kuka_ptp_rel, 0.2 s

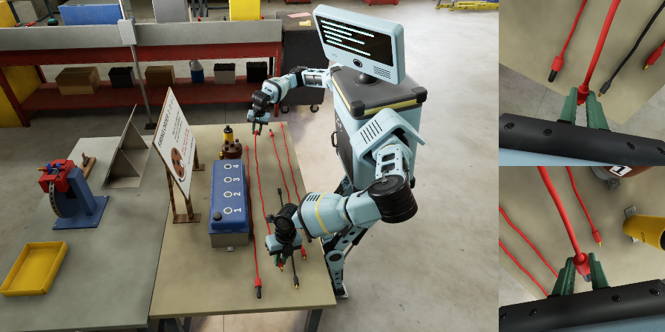R joints 69 60 -67 112 -114 88 -29, 434 -331 126, 10 -6 -99, 97 -21 11, 22. L joints -39 113 22 107 -92 54 -41, 403 470 126, 8 7 -99, -96 -27 -10, 15. Torso joints 497. Base. Camera 524 1100 1083, -3 -77 -64, -100 5 -1

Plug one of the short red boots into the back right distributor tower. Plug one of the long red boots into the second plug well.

R: PTP_REL {A1 -0.67, A2 5.00, A3 4.24, A4 2.02, A5 5.76, A6 -4.87, A7 1.14}
R: GRIP(1.3)
L: PTP_REL {A1 6.50, A2 -6.05, A3 0.40, A4 2.24, A5 3.59, A6 1.92, A7 -0.81}
L: GRIP(0.0)
